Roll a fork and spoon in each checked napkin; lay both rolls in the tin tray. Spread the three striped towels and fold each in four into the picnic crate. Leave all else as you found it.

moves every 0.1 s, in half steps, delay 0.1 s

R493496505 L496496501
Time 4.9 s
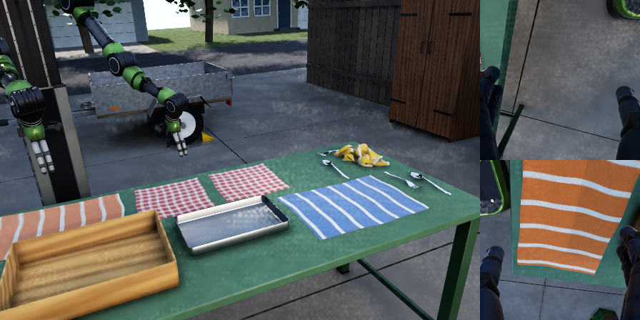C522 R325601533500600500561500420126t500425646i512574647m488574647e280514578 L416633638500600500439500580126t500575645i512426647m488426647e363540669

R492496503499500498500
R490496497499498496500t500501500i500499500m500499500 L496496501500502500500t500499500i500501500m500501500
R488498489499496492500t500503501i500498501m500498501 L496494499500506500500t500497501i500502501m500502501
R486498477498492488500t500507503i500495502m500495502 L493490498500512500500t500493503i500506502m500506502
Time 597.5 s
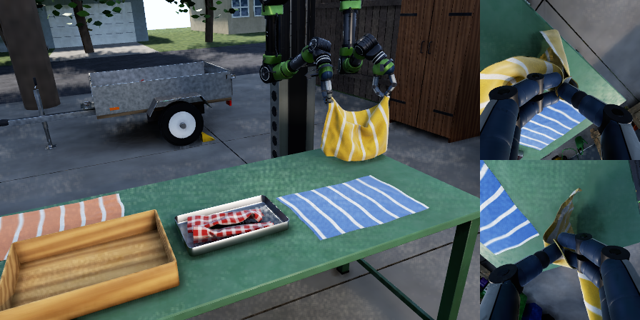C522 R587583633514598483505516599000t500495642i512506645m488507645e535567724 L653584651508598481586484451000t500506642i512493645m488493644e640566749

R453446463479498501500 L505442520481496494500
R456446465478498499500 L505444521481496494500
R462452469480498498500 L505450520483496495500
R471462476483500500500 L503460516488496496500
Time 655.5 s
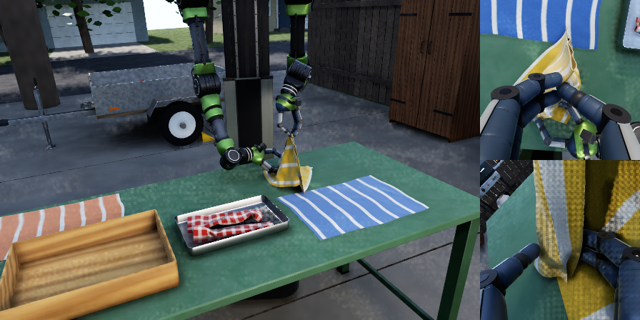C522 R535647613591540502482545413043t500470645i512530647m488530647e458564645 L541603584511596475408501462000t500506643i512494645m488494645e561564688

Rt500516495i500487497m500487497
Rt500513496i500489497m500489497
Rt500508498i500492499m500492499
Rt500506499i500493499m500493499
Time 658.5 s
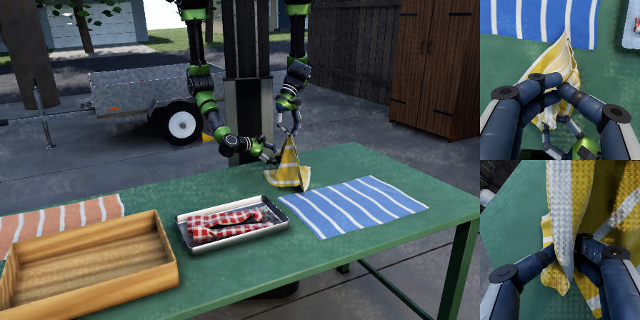C522 R532641617583555494466543416000t500495642i512507645m488508645e449567665 L540602583511596475408500462000t500506643i512494645m488494645e562564688

R475440526502526531500 L494494496
R473438526502526531500 L494492496
R473436526501526532500 L492490494
R472436529500528530500 L492488494
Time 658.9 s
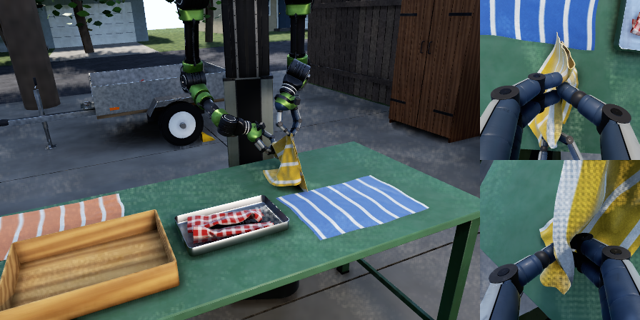C522 R527631621570569484447536423000t500495642i512507645m488507645e438565682 L540601582511596474408500462000t500506643i512494645m488494645e562565687

R471434527498528530500 L489488493
R472434523499530528500 L488488491
R474432516499528528500 L487486492
R475432509499528526500 L488486489
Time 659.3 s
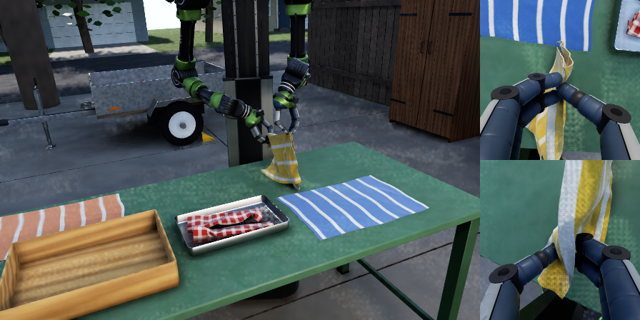C522 R522621625553580474430525433000t500495642i512507645m488507645e427561691 L538599581511596474408500462000t500506643i512494645m488494645e562565685

R476432504499528526500 L488486489
R475432502500530523500 L485486488
R477430500500530523500 L483486487
R476430498500530523500 L480486486
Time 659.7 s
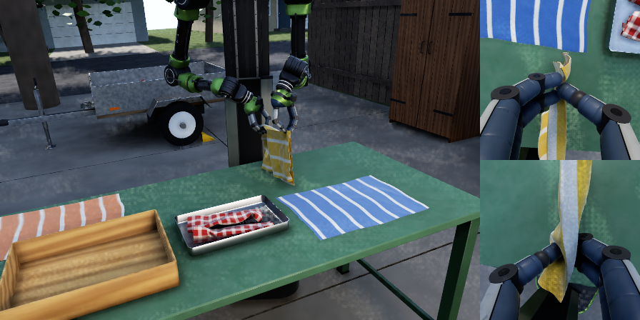C522 R517610625536587466417513446000t500495642i512507645m488507645e420559692 L536597579511596474408500462000t500506643i512494645m488494645e562566682

R475432496500530523500 L480486486
R479444495498524518500 L483488489
R486458496498518513500 L487490492
R493476498
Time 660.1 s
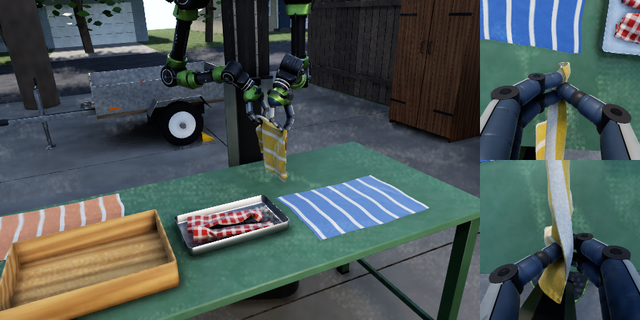C522 R513600624520590461409503459000t500495642i512507645m488507645e416558688 L533595577511596475408500462000t500506643i512494645m488494645e562566679

R496488501499506504500
hold
hold
hold
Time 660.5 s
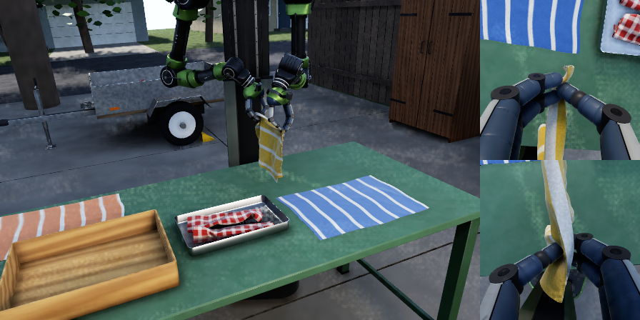C522 R512598624516590460407500462000t500495642i512507645m488507645e416559687 L532595576511596475408500462000t500506643i512494645m488494645e561566677

R500500500
hold
hold
L502500499
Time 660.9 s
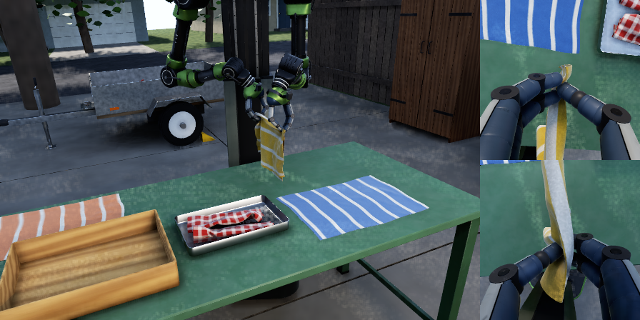C522 R512598624516590460407500463000t500495642i512507645m488507645e416559687 L532595576511596474408500462000t500506643i512494645m488494645e561566677

hold
hold
hold
hold
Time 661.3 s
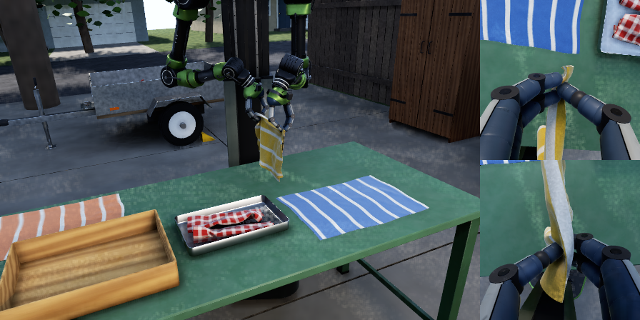C522 R512598624516590460407500462000t500495642i512507645m488507645e416559687 L532595576511596474408500462000t500506643i512494645m488494645e561566677

hold
hold
hold
hold
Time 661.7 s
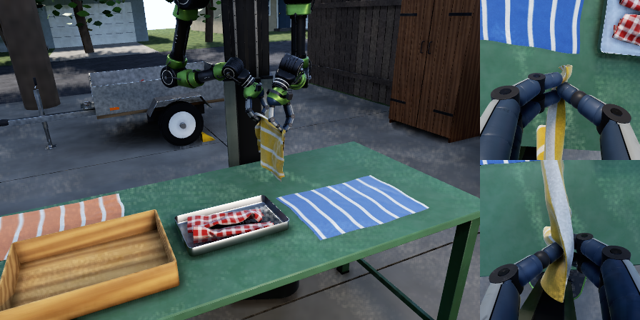C522 R512598624516590460407500462000t500495642i512507645m488507645e416559687 L532595576511596474408500462000t500506643i512494645m488494645e561566677

hold
hold
hold
hold
hold
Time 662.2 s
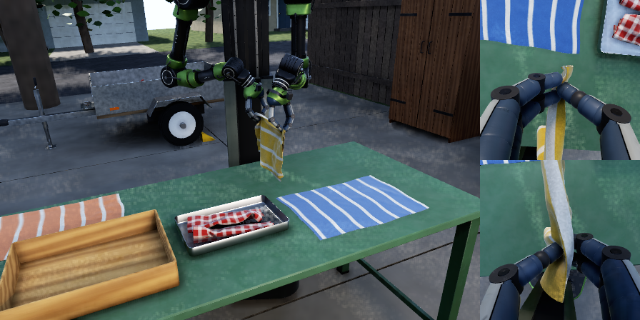C522 R512598624516590460407500462000t500495642i512507645m488507645e416559687 L532595576511596474408500462000t500506643i512494645m488494645e561566677

hold
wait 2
R490498497508500504500 L490498497503500501500
R480494490515500505500 L478496491508500504500
R467490484522500509500 L465494485512500504500
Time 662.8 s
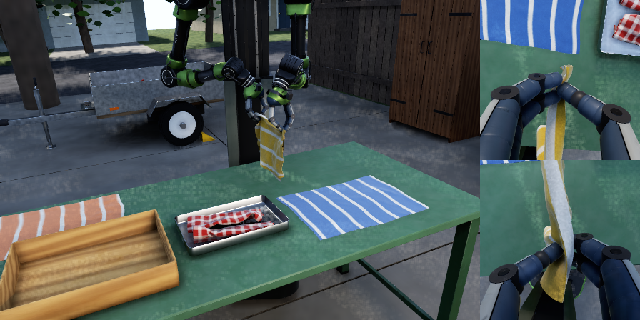C522 R512598624516591461407500462000t500495642i512507645m488507645e417559687 L532595576511596475408500462000t500506643i512494645m488494645e561566677

R457490479525500510500 L457494479515500507500
R452490477527500512500 L452494477515500507500
R451490475530500513500 L451494475518500509500
R449492476530500513500 L450494477518502509500
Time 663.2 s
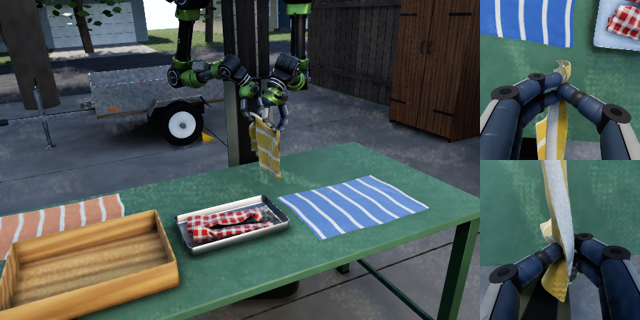C522 R506596621511596474407500462000t500495642i512507645m488507645e425561690 L525594573507598482408500462000t500506643i512494645m488494645e559567668

R449492476530500513500 L450496477518500509500
R450494477528500513500 L450496477518500509500
R450494477528500513500 L450498477517500507500
R453496481526500512500 L452498479517500507500
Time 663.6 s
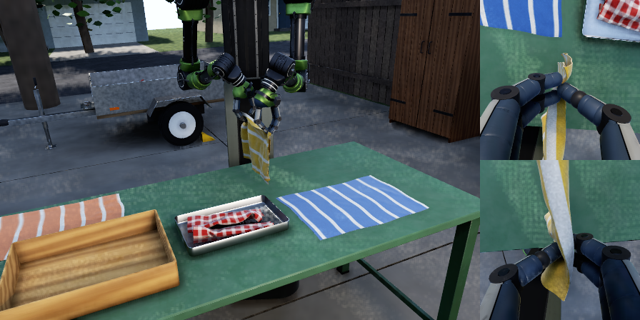C522 R497595617505599490407501462000t500495642i512507645m488507645e435564687 L517594569503600492408500462000t500506643i512494645m488494645e556567658

R460496482523500511500 L460498482515500505500
R473498490515500507500 L473498490
L486498496503500503500
L496498501
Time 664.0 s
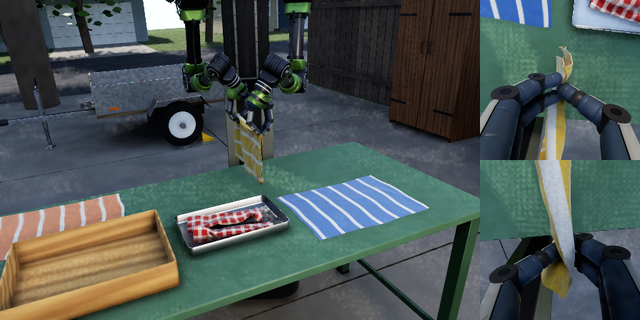C522 R490595614499600504407500462000t500495642i512507645m488507645e442566681 L510594566500600501408501462000t500506643i512494645m488494645e553565649

hold
hold
hold
hold
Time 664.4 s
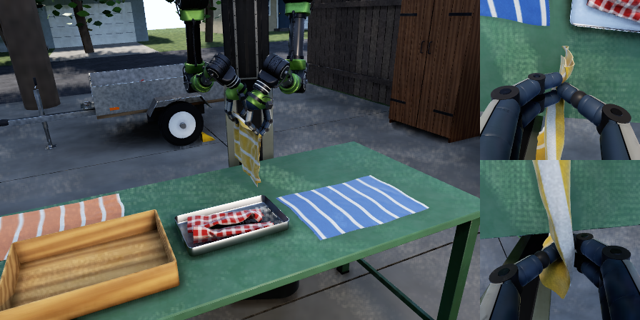C522 R489595614498600505407500462000t500495642i512507645m488507645e442566680 L509593566499600501408500462000t500506643i512494645m488494645e553565649

hold
R503500501
hold
hold
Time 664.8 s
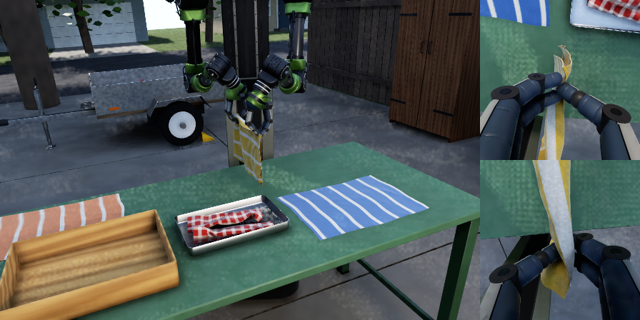C522 R489595614498600505407500462000t500495642i512507645m488507645e442566680 L509594566499600501408500462000t500506643i512494645m488494645e553565649

hold
hold
hold
hold
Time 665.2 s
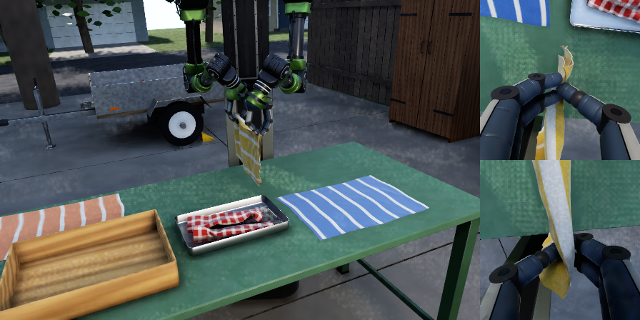C522 R490595614498600505407500462000t500495642i512507645m488507645e442566680 L509593566499600501408500462000t500506643i512494645m488494645e553565649

hold
hold
hold
hold
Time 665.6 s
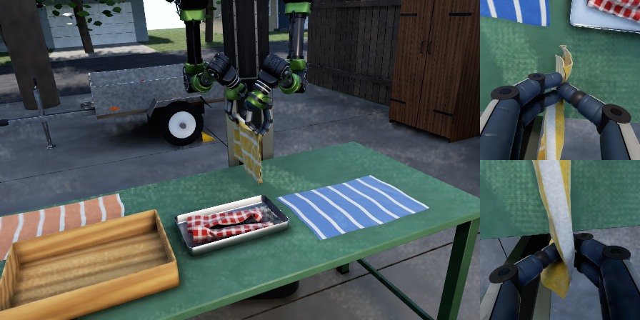C522 R490595614498600505407500462000t500495642i512507645m488507645e442566680 L509594566499600501408500462000t500506643i512494645m488494645e553565649

hold
hold
hold
hold
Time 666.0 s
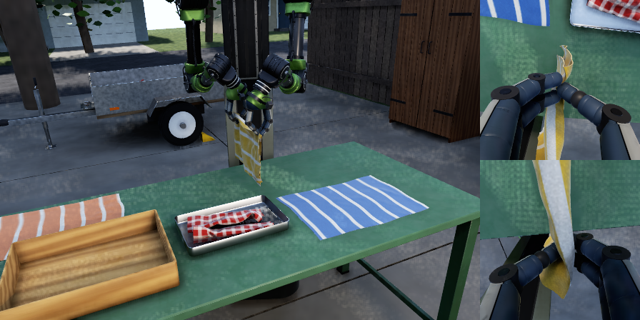C522 R490595614498600505407500462000t500495642i512507645m488507645e442566680 L509593566499600501408500462000t500506643i512494645m488494645e553565649

hold
hold
hold
hold
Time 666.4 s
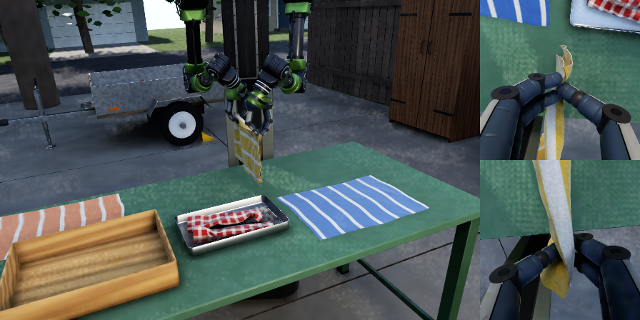C522 R490595614498600505407500462000t500495642i512507645m488507645e442566680 L509593566499600501408500462000t500506643i512494645m488494645e553565649

hold
hold
hold
R503506503 L503504503
R508514504499500503500 L506512504501500502500
